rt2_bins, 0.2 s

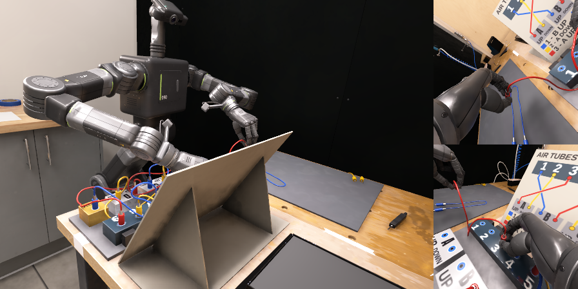R 456 -305 925, 2 55 -84, 95 25 19, 5, tips 16 38 123, 24 59 126, 7 58 126, -10 43 56, -22 41 51. L 495 -65 995, 31 9 -95, -89 37 -26, 7, tips 15 -35 124, 24 -57 125, 6 -57 125, -10 -43 56, -22 -42 51. Base. Camera 818 -945 1292, -43 84 -32, 87 48 8

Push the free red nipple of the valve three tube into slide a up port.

0 130 127 128 134 144 129 255 128 128 128 128 128 128 128 128 128 128 128 128 128 128 128 127 128 128 128 128 128 255 128 128 128 128 128 128 128 128 128 128 128 128 128 128 128 128 128 128
